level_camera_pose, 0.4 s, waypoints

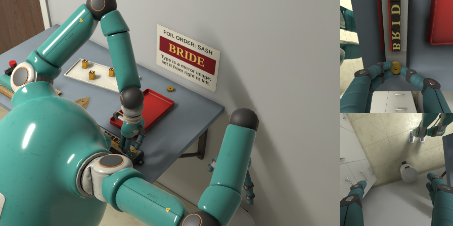R 200 987 772, 0 100 0, -61 0 79, 126, tips 0 -75 146, 12 74 147, -12 74 147. L -92 1154 1042, -1 100 0, 65 1 76, 15, tips 0 17 145, 12 -16 147, -12 -14 147. Base. Camera 1207, 2 68 73, 100 -3 0
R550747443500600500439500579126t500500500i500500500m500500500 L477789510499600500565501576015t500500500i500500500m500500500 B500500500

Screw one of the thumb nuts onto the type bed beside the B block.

L477789510499600499600501495000t500494498i500505499m500503499
